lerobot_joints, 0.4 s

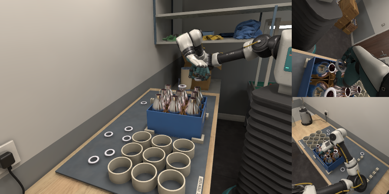R joints 29 65 120 116 -103 -60, 357 -298 1144, 15 4 -99, -27 96 0, 21, tips 17 22 106, 17 72 107, 6 44 73, -10 40 64, -21 39 57. Torso joints 405. Base. Camera 1008 361 1409, -43 -83 -36, -88 47 -5
{"j1.pos": 29.2, "j2.pos": 64.6, "j3.pos": 120.2, "j4.pos": 116.5, "j5.pos": -103.3, "j6.pos": -59.6, "grip.pos": 22, "thumb_x.pos": 16.6, "thumb_y.pos": 22.2, "thumb_z.pos": 106.0, "index_x.pos": 16.7, "index_y.pos": 71.9, "index_z.pos": 107.4, "middle_x.pos": 6.1, "middle_y.pos": 43.9, "middle_z.pos": 72.5, "ring_x.pos": -9.6, "ring_y.pos": 40.4, "ring_z.pos": 63.7, "little_x.pos": -21.4, "little_y.pos": 39.4, "little_z.pos": 57.5, "t1.pos": 405.4, "forward.pos": 0.0, "left.pos": 0.0, "turn_left.pos": 0.0}

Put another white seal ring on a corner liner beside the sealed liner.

{"j1.pos": 28.4, "j2.pos": 64.8, "j3.pos": 120.2, "j4.pos": 116.1, "j5.pos": -102.8, "j6.pos": -60.2, "grip.pos": 22, "thumb_x.pos": 16.9, "thumb_y.pos": 21.9, "thumb_z.pos": 105.9, "index_x.pos": 16.5, "index_y.pos": 71.8, "index_z.pos": 106.5, "middle_x.pos": 6.1, "middle_y.pos": 43.9, "middle_z.pos": 71.7, "ring_x.pos": -9.7, "ring_y.pos": 40.4, "ring_z.pos": 63.0, "little_x.pos": -21.2, "little_y.pos": 39.5, "little_z.pos": 57.1, "t1.pos": 405.4, "forward.pos": 0.0, "left.pos": 0.0, "turn_left.pos": 0.0}
